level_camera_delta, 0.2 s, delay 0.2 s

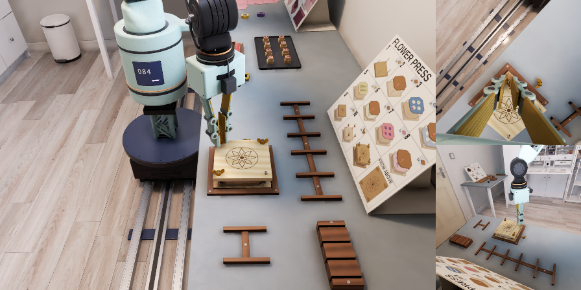R -21 600 730, 0 100 0, 82 0 58, 15. Base. Camera 674, -3 65 76, 100 4 0

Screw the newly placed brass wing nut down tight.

R500500500500432500523 B500500500
